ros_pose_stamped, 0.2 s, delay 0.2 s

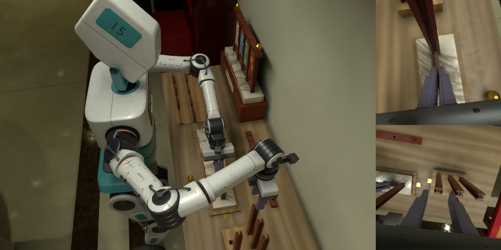R 479 -390 1082, 0 0 -100, 6 -100 0, 43. L 395 -169 841, 2 -44 -90, -100 -6 0, 5. Base. Camera 261 -856 2029, 1 65 -76, 99 -9 -6
right_pose: {position: {x: 0.4787, y: -0.3899, z: 1.0823}, orientation: {x: -1.000, y: -0.032, z: 0.000, w: 0.001}}
right_gripper: {position: 0.0427}
left_pose: {position: {x: 0.3949, y: -0.1691, z: 0.8412}, orientation: {x: 0.710, y: -0.668, z: 0.162, w: 0.155}}
left_gripper: {position: 0.0048}
base: {forward: 0.0000, left: 0.0000, turn_left: 0.000}

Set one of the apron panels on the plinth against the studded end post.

right_pose: {position: {x: 0.4787, y: -0.3899, z: 1.0766}, orientation: {x: -1.000, y: -0.031, z: 0.000, w: 0.001}}
left_pose: {position: {x: 0.3952, y: -0.1707, z: 0.8403}, orientation: {x: 0.709, y: -0.668, z: 0.163, w: 0.155}}
left_gripper: {position: 0.0000}
base: {forward: -0.0001, left: 0.0000, turn_left: 0.000}
